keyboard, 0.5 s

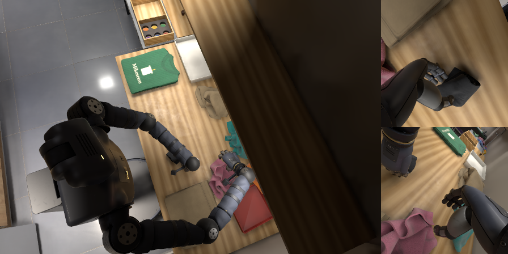R 276 1223 201, 0 100 0, -46 0 89, 55, tips 15 12 124, 21 81 125, 4 82 125, -12 82 122, -28 84 109. L 41 1311 239, -35 65 67, -30 -76 58, 41, tips 15 -19 124, 21 -75 125, 4 -75 125, -12 -75 122, -28 -77 110. Base. Camera 2136, 7 95 32, 100 -7 0

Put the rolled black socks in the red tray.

L> d1 r3 s1 k2 l1
